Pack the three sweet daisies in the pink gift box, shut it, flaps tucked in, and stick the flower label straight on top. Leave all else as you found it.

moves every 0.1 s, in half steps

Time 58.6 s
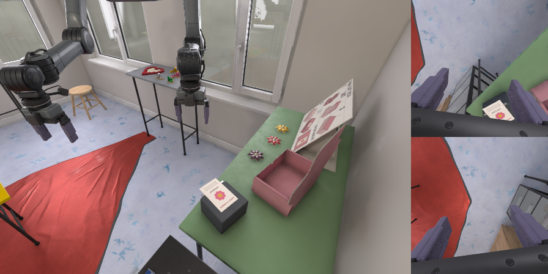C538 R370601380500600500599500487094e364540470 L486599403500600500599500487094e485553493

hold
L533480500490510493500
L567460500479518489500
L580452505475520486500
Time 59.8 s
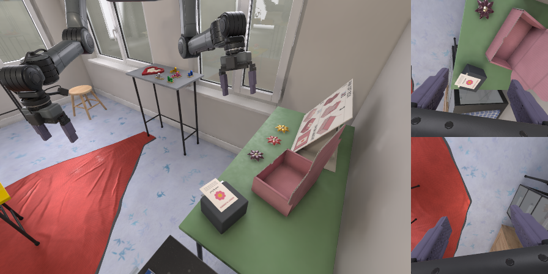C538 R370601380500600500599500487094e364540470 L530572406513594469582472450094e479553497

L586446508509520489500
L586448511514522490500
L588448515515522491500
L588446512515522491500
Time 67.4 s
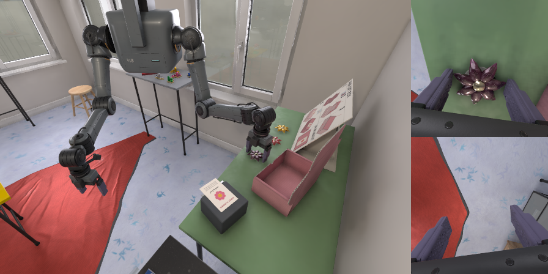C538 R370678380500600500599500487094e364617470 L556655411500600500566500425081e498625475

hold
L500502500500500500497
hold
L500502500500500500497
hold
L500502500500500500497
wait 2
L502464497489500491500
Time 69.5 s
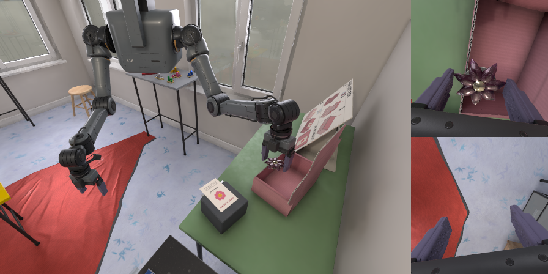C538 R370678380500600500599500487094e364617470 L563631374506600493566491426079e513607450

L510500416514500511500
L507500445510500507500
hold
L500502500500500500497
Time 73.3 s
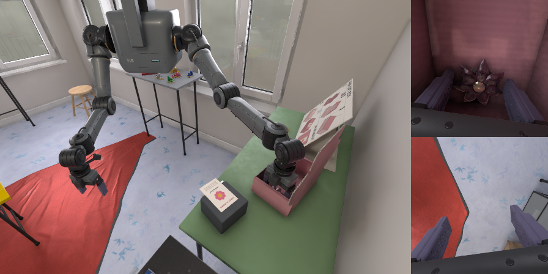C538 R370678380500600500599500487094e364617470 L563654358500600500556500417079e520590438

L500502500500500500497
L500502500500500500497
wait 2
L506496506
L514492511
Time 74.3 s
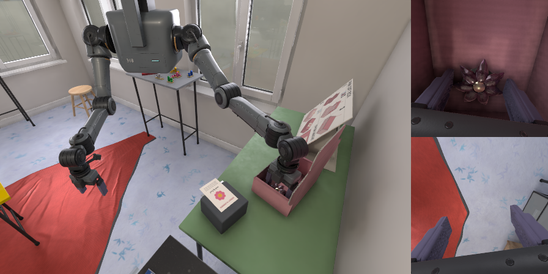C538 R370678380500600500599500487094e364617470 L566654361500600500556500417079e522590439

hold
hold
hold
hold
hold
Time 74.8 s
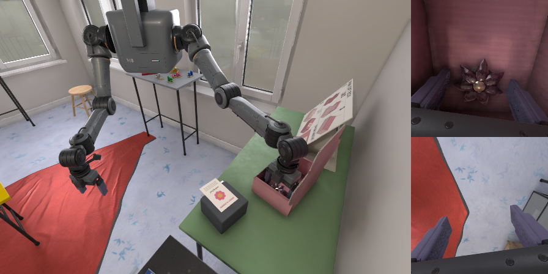C538 R370678380500600500599500487094e364617470 L566654361500600500556500417090e522590439

R484486477486504500497 L498458503500494500500
R466472454473508501494 L496416507500486500500
R458466444467510503500 L493402507500484500500
R461464443465510503500 L492410512500484500500
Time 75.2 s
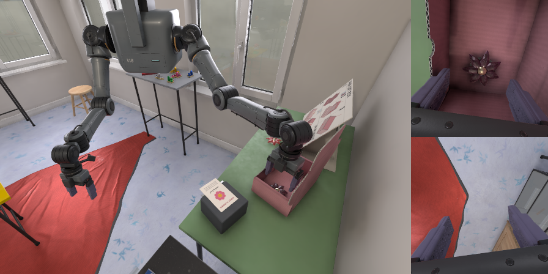C538 R363672370498598481598498482088e361618471 L565637362500600499563499423090e520593440

R461464446465510503497 L493436536495488497500
R459464449466510502494 L491466566488494492500
R457462453466508502500 L487490587486498489500
R457458453467508503500 L487500594486500489503
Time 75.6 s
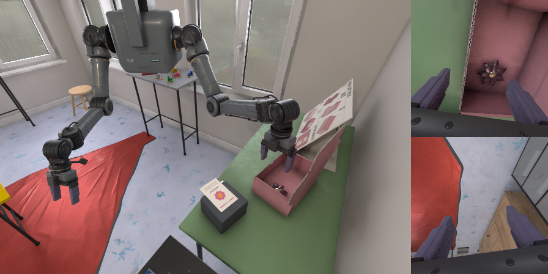C538 R354664359495590456597494476082e358619473 L563630377507599490566488426090e513607449

R458450454466508502500 L493502595486500489500
R457442456466506502500 L501502594488498490504e461560575
R455434463465504503500 L511504593491496492500e471546567
R456424469465502503500 L521508592494496494500
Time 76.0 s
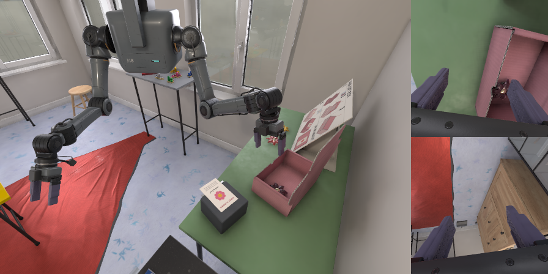C538 R346653351492578437596489474082e356620475 L563631395514597482566477428094e504620465

R463418476466498502500 L533510588499494497500
R471414481467494503500 L544512586504494498500
R482414491470490502500 L551512586506492499500
R494416501472484503500 L551514586504492501500
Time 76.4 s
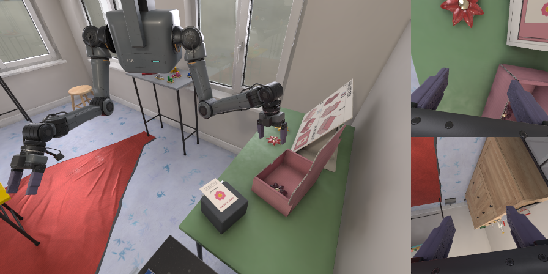C538 R339632347495558419597485483082e356622478 L573634416516597484569477432094e502624473

R507422512476478504500 L551514586506492499500
R519432519481474504500 L553514584506492499500
R531446530487470506500 L554512583506492499500
R537460538492468509500 L550512578506492499500
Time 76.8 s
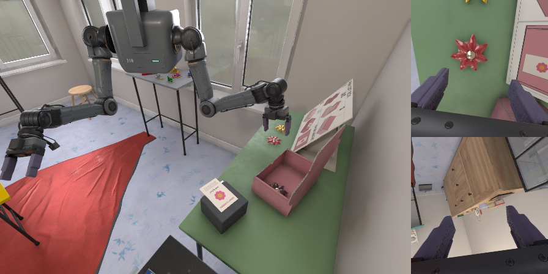C538 R344617352511547412599488506082e360623480 L584637435518598488573479435094e504625478

R539474547496468509500 L529508550
R539486554501468510500
R538496556507468512500 L500500500
R537504557510468511500e479494489
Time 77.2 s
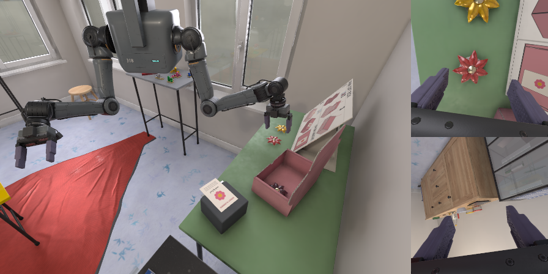C538 R352615364527549417596496529082e363622479 L587637439518598490574480436094e505625479

R534508558510470511500e465494492
R528508556510472511500e440498504
R522508543507478507500e422500514
Re447500511
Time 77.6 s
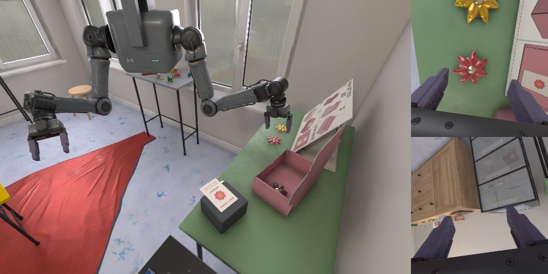C538 R357616374536555425590500544082e351622481 L587637439518598490574480436094e505625480

R504504505
hold
hold
hold
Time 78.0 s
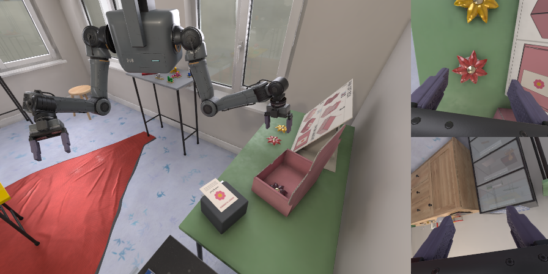C538 R358616375537556426589500545082e349622481 L587637439518598490574480436094e505625480

R498500499
hold
hold
R498500499
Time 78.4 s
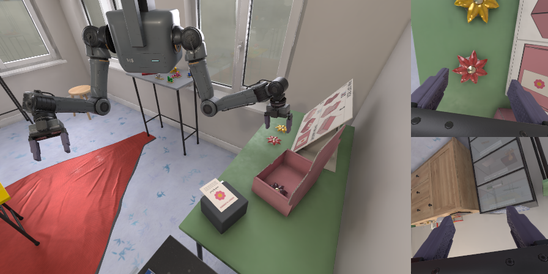C538 R358616375537556426589500545082e349622481 L587637439518598490574480436094e505625480

hold
hold
L497532498507500512500
L494562498515500524500
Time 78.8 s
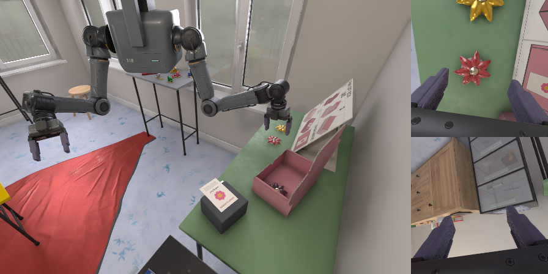C538 R358616375537556426589500545082e349622481 L586642439512599493575487435094e506625479

L496566499515500524500
L496556499511500519500
L497546501
L497534501501500503500
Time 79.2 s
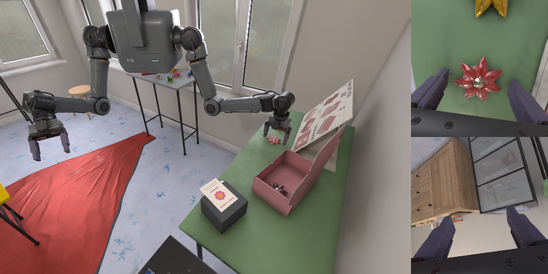C538 R358616375537556426589500545082e349622481 L586654439500600500576500435094e509624479

L499518502
L500506500
hold
L501500498500498500497
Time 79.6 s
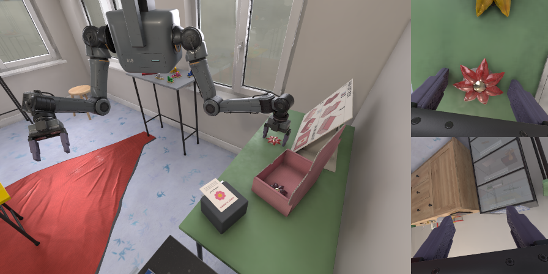C538 R358616375537556426589500545082e349622481 L585655439500600500576500435094e509624480

L500500500
L500500500500500500497
hold
hold
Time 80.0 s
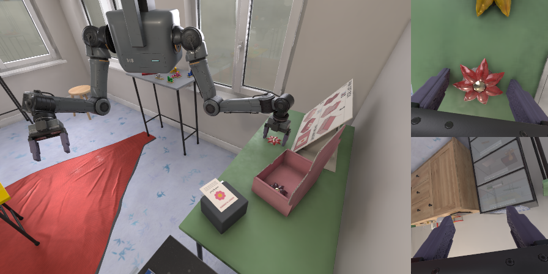C538 R358616375537556426589500545082e349622481 L585655439500600500576500435091e509624480

L500500500500500500497
hold
L500500500500500500497
hold
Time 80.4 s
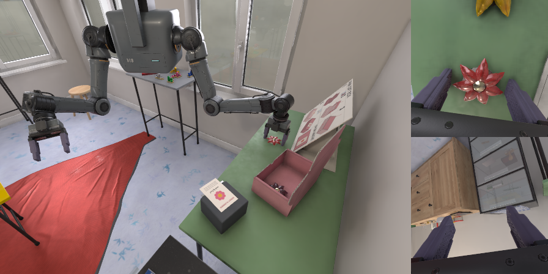C538 R358616375537556426589500545082e349622481 L585655439500600500576500435085e509624479

L500500500500500500497
hold
L500500500500500500497
hold
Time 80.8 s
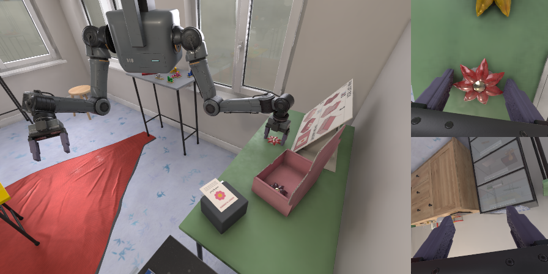C538 R358616375537556426589500545082e349622481 L585655439500600500576500435079e509624479

L500500500500500500497
hold
L500500500500500500497
L500500500500500500497
L500500500500500500497
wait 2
L504454498493500488500
L506410494486500477500
L507398490484502473500
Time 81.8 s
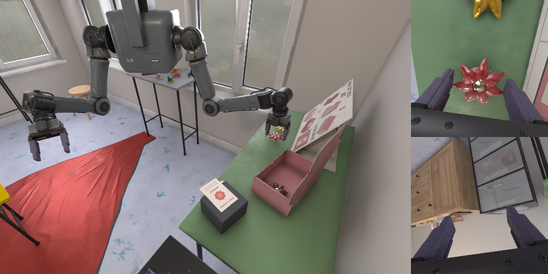C538 R358616375537556426589500545082e349622481 L586648438506600496576493435079e507624479

L506408480486502477500
L503436452492506487500
L500464423497508498500
L497484405501508506500
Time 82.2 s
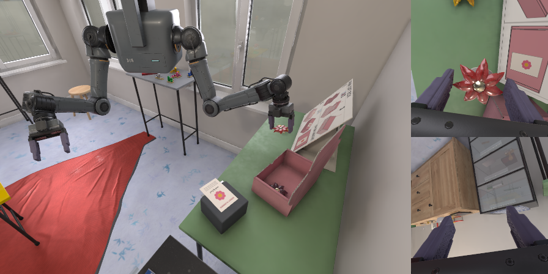C538 R358616375537556426589500545082e349622481 L587631428519597488571478433079e509622474

L495496397506510509500
L492500395508508510500
L492500395508506513500
L493500393508504513500
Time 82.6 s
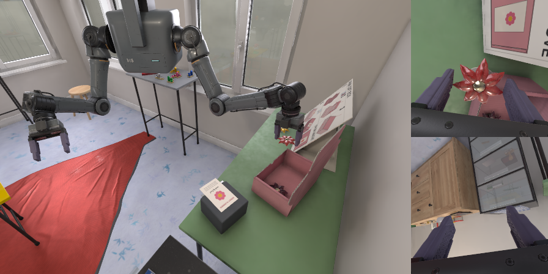C538 R358616375537556426589500545082e349622481 L585631405510599493569488428079e518613463

L494500391508504513500
L493500393508504513500
L495500401508504510500
L496500440506502506500
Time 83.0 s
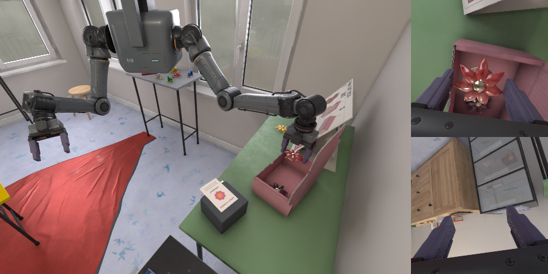C538 R358616375537556426589500545082e349622481 L584631385502600499567498426079e526597449

L499500480
hold
hold
L501526496497502501500
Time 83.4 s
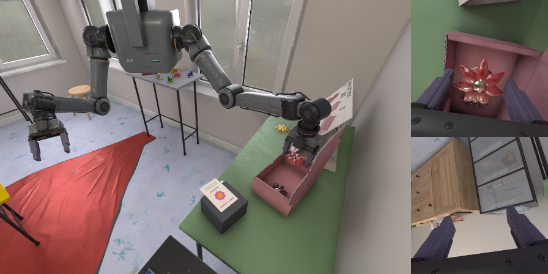C538 R358616375537556426589500545082e349622481 L584631380500600501567501426079e527595447

L503554492
L503568495
L503566495
L503558495
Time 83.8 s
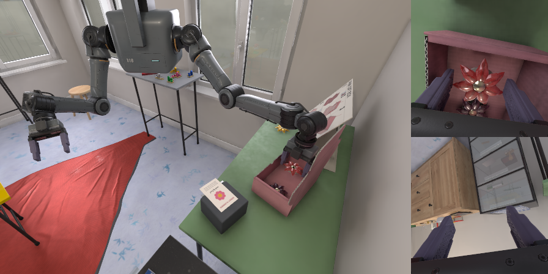C538 R358616375537556426589500545082e349622481 L585644379499600500566501425079e528595448

L503552495
L502542497
L500530500500500500511
L500514500
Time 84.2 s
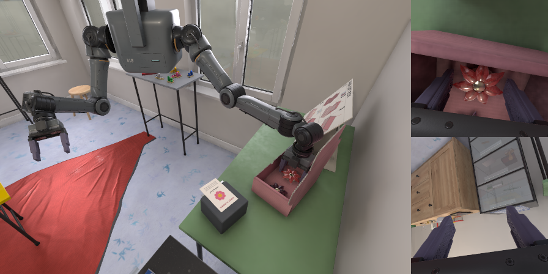C538 R358616375537556426589500545082e349622481 L585654378499600500566501425079e529595448

hold
hold
hold
hold
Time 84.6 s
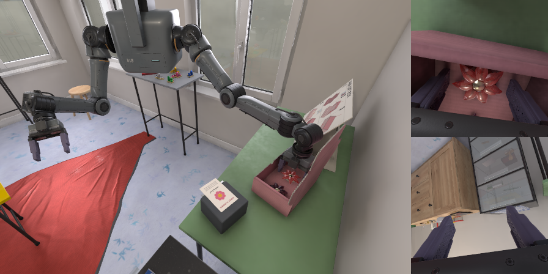C538 R358616375537556426589500545082e349622481 L585654378500600500566500425090e529595448

L496458502
L494414506
L496398507
L496406517499500497500
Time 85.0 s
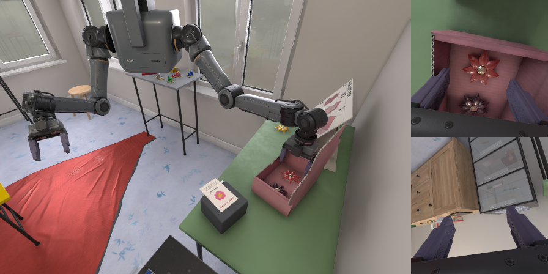C538 R358616375537556426589500545082e349622481 L584637380500600500566500425090e527596448

L499438545496498495500
L501474575494498494500
L504494596492496490500
L506498604490496489503
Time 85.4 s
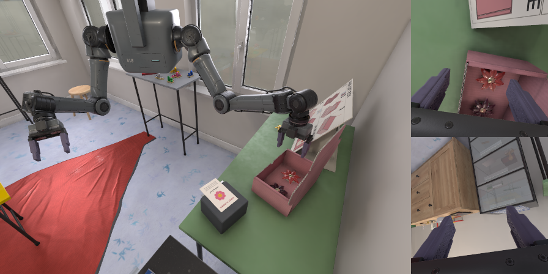C538 R358616375537556426589500545082e349622481 L585631393506600495568492427090e522607456

L509500604492496490500e467558565
L510502602495496490504
L515504602497498491500
L520506601497500493500
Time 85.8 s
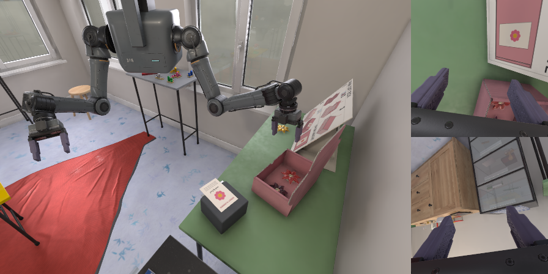C538 R358616375537556426589500545082e349622481 L587631418514598489568482429094e514618468

L528508597501504496500
L533510596504504498500
L539514597506506499500
L542514597506506499500
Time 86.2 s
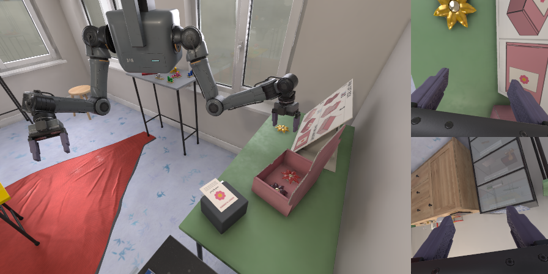C538 R358616375537556426589500545082e349622481 L595634440515598490565483426094e512621474

L543514595507506500500
L543514592507508500500
L542514594507508500500
L539514587507506500500
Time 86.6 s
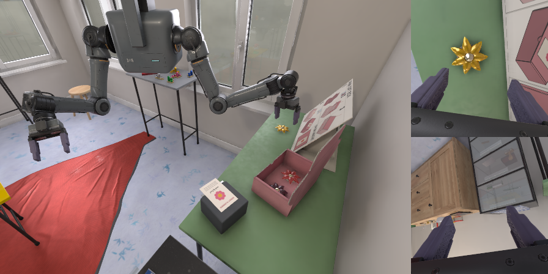C538 R358616375537556426589500545082e349622481 L603636458515599494561486422094e516621479

L524508554
hold
hold
hold
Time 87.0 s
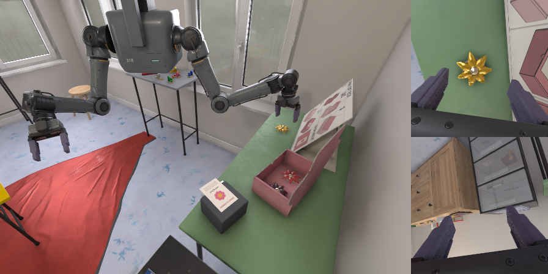C538 R358616375537556426589500545082e349622481 L606637464515599495560487421094e518621481

hold
hold
L498532499503506509500
L495562497507510519500
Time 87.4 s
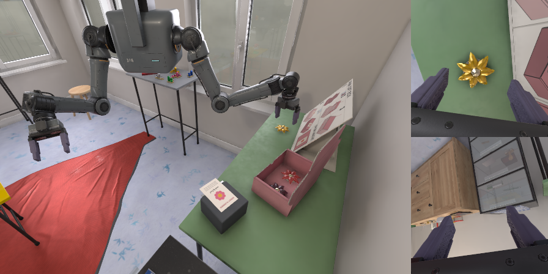C538 R358616375537556426589500545082e349622481 L605642464510599497558492419094e518620482

L497566498509510520500
L498556499506506516500
L498546499502504508500
L498534499
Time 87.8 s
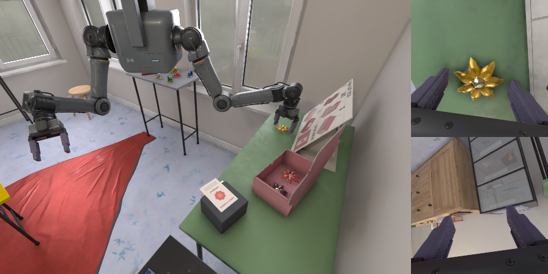C538 R358616375537556426589500545082e349622481 L605654464500600500555500417094e521620483

L497518501500500500500
hold
hold
L500500500500500500497
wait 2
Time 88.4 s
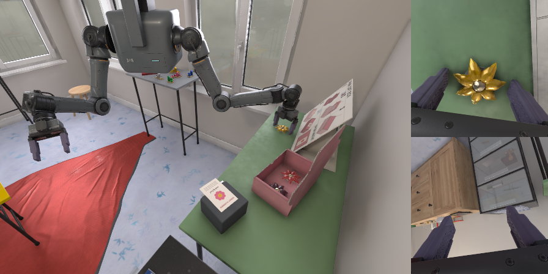C538 R358616375537556426589500545082e349622481 L605655464500600500555500417094e520620484

hold
L500500500500500500497
L500500500500500500497
L500500500500500500497
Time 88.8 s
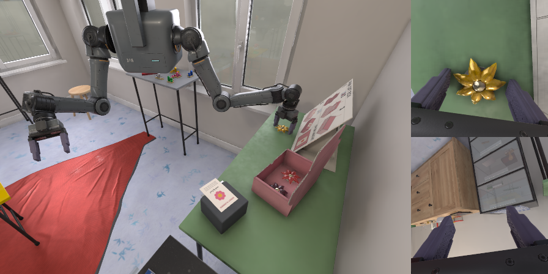C538 R358616375537556426589500545082e349622481 L605655464500600500555500417088e520620484

L500500500500500500497
L500500500500500500497
L500500500500500500497
L500500500500500500497
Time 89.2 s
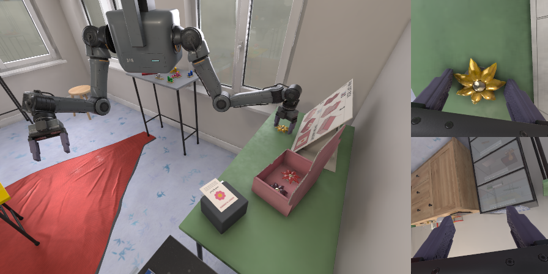C538 R358616375537556426589500545082e349622481 L605655464500600500555500417082e520620484

L500500500500500500497
L500500500500500500497
L500500500500500500497
hold
L500500500500500500497
hold
L500500500500500500497
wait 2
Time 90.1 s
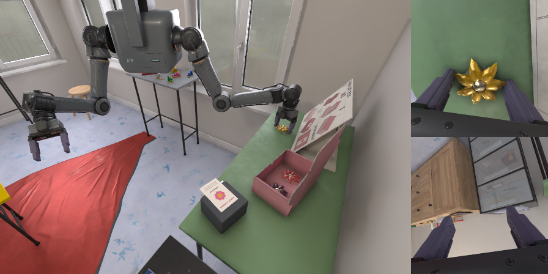C538 R358616375537556426589500545082e349622481 L605655464500600500555500417079e520620484

L503458499496500488500
L507414497492500476500
L507402493491500473500
L504410486492498476500
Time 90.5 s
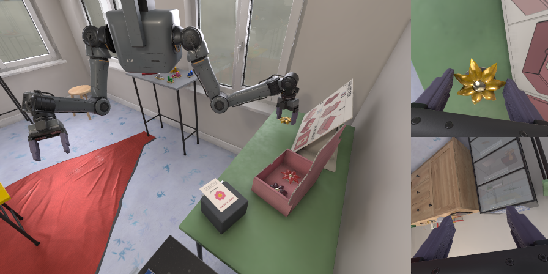C538 R358616375537556426589500545082e349622481 L606638463517598495554486417079e517621481

L492434464494498484500
L482460440495496492500
L473482420496494499500
L469494408494494506500
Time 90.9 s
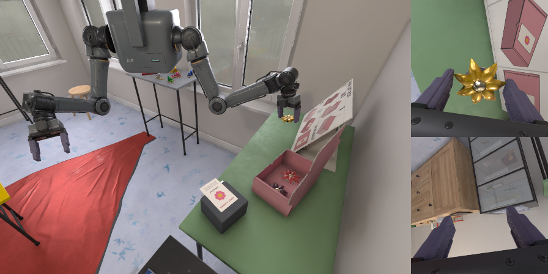C538 R358616375537556426589500545082e349622481 L602630449522597492556481420079e516621477

L467500404497494508500
L467500404499494509500
L467500404499496509500
L467500404500496507500
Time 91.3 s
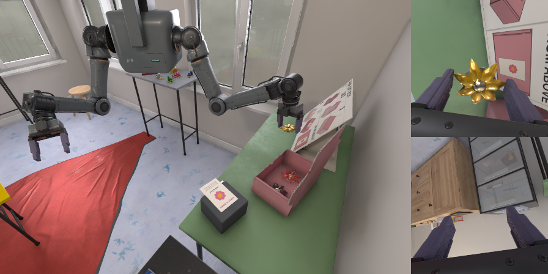C538 R358616375537556426589500545082e349622481 L594630428516598492561484422079e516618472

L465500403502496508500
L466500406502498508500
L466500406503498507500
L466500406505498508500
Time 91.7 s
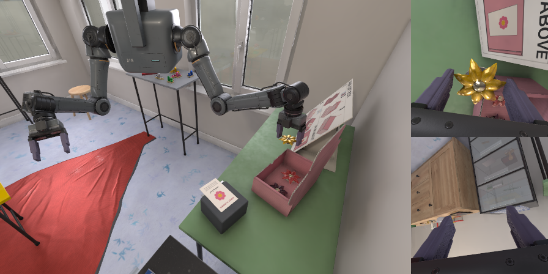C538 R358616375537556426589500545082e349622481 L588631409511599494563489423079e519614464

L466500406503498509500
L467500404502498508500
L467500404503498507500
L466500406503498507500
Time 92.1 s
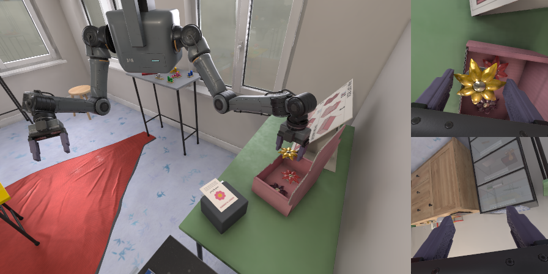C538 R358616375537556426589500545082e349622481 L579631386504600498565496424079e521605454

L464500405502498508500
L467498412503498507500
L481498445502498504500
hold
